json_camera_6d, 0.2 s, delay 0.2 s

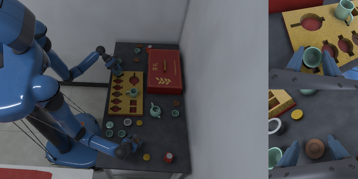R 10 334 1320, 38 -10 92, 85 43 -30, 72. L -126 -142 1608, 60 71 37, -53 70 -48, 48. Base. Camera 1313, -1 -57 -82
{"right": {"position": [0.010, 0.334, 1.320], "rotation": [0.368, -0.896, -0.248, 0.850, 0.432, -0.300], "gripper": 0.072}, "left": {"position": [-0.126, -0.142, 1.608], "rotation": [0.596, -0.091, -0.798, -0.531, 0.700, -0.477], "gripper": 0.048}, "base": [0.000, 0.000, 0.000]}

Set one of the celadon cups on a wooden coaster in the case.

{"right": {"position": [0.010, 0.341, 1.329], "rotation": [0.368, -0.896, -0.248, 0.850, 0.432, -0.300], "gripper": 0.072}, "left": {"position": [-0.126, -0.135, 1.618], "rotation": [0.598, -0.095, -0.796, -0.525, 0.704, -0.479], "gripper": 0.038}, "base": [0.000, 0.000, 0.000]}
